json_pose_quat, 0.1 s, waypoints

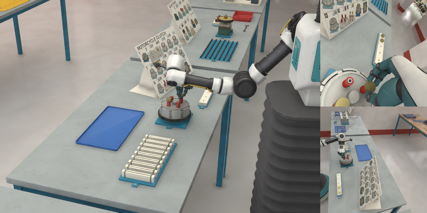R 487 -336 130, 0 -1 -100, -41 -91 1, 16, tips 15 30 124, 25 62 124, 5 61 125, -10 43 56, -22 42 51. Base. Camera 482 1543 1054, 5 -88 -47, -100 -6 1
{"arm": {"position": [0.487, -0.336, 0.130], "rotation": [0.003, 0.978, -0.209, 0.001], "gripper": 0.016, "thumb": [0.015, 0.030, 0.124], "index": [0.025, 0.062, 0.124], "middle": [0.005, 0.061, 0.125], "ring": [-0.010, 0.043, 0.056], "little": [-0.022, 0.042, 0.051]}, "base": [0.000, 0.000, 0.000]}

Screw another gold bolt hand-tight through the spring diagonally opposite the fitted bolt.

{"arm": {"rotation": [0.002, 0.982, -0.187, 0.000], "gripper": 0.002, "thumb": [0.015, 0.031, 0.124], "index": [0.025, 0.062, 0.125], "middle": [0.005, 0.061, 0.126], "ring": [-0.010, 0.042, 0.056], "little": [-0.021, 0.042, 0.051]}, "base": [0.001, 0.000, 0.000]}
